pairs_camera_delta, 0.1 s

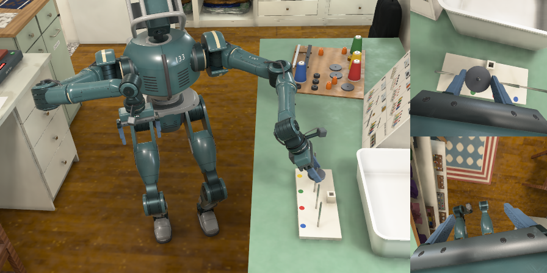R -218 2 1539, 7 77 63, -97 20 -14, 110. L 370 118 1488, 56 67 48, -13 64 -76, 55. Base. Camera 1168, -7 -77 -63

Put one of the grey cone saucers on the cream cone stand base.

L: position x=+3 y=+34 z=+28 rotation rx=-0.1 ry=-0.3 rz=+0.4 grip=-10 | base forward=+0 left=+0 turn_left=+0.0
